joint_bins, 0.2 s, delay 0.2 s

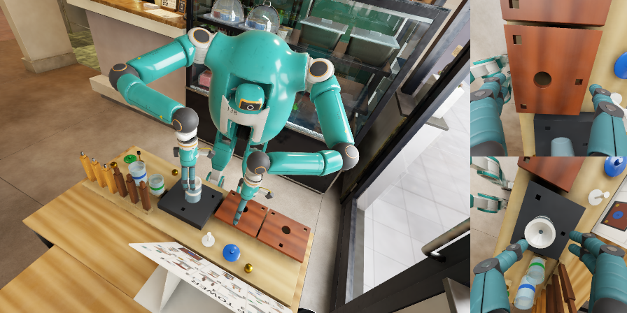R joints 76 48 -64 105 79 -86 54, 444 -96 166, 0 9 -100, 96 28 3, 64, tips 0 -42 146, 12 40 146, -12 40 147. L joints 63 41 -62 102 -117 89 58, 421 109 70, -1 -1 -100, 98 -19 -1, 126, tips 0 75 145, 12 -74 146, -12 -74 146. Torso joints 468. Base. Camera 923 95 751, -74 -9 -67, -25 96 15

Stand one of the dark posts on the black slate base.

115 144 143 123 141 145 118 105 128 129 128 128 128 128 128 128 128 128 128 128 128 128 128 128 255 128 128 128 128 128 128 128 128 128 128 128 128 128
